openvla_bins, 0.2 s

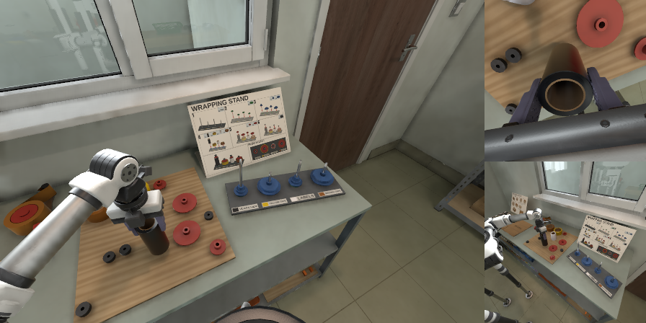R -247 177 569, 0 73 68, 98 -14 15, 58. Base. Camera 659, 0 -74 -67

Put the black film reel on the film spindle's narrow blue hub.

150 100 132 128 128 128 120 128 128 128
